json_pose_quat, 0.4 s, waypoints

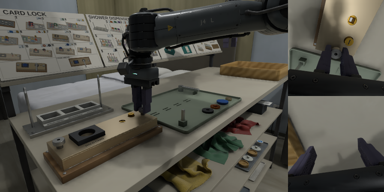R 428 -344 221, 0 0 -100, 0 100 0, 94. L 355 420 72, 0 1 -100, 99 13 0, 24. Base. Camera -42 778 271, 70 -65 -29, -69 -73 -3
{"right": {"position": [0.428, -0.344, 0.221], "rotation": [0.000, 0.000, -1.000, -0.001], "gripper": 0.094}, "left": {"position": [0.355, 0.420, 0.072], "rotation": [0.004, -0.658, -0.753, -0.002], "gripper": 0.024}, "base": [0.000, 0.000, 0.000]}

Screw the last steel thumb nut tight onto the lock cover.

{"right": {"position": [0.428, -0.346, 0.222], "rotation": [0.000, 0.000, -1.000, 0.000]}, "left": {"position": [0.357, 0.418, 0.073], "rotation": [-0.001, -0.915, -0.404, 0.000], "gripper": 0.015}}
